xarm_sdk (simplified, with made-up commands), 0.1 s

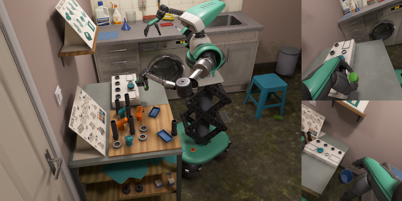R 340 -346 359, 1 20 -98, 100 0 1, 96, tips 15 -12 123, 21 106 124, 4 106 125, -13 107 122, -28 104 102. L 450 64 116, -22 -12 -97, -49 87 1, 16, tips 15 -24 124, 15 -66 125, 7 -44 69, -10 -41 61, -21 -40 55. Base. Camera 503 1637 1118, -4 -81 -58, -99 9 -6
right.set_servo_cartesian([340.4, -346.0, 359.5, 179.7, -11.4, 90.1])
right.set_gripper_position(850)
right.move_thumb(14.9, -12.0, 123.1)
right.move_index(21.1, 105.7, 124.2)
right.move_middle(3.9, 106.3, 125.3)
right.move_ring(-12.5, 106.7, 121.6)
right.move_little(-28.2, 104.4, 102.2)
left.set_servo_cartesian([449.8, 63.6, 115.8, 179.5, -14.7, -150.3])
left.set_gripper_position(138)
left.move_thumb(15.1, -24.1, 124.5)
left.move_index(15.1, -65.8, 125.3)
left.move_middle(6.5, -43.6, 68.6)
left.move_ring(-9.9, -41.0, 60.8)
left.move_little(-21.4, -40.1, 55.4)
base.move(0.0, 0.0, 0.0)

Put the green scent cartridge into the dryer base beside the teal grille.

right.set_servo_cartesian([340.6, -346.2, 359.8, 179.6, -11.4, 90.2])
left.set_servo_cartesian([480.5, 19.6, 123.4, 179.7, -14.0, -149.7])
left.set_gripper_position(6)
left.move_thumb(15.3, -28.3, 123.9)
left.move_index(15.2, -62.0, 125.0)
left.move_middle(6.4, -43.5, 69.1)
left.move_ring(-10.1, -40.4, 61.2)
left.move_little(-21.0, -40.2, 55.6)
base.move(0.2, 0.0, 0.0)
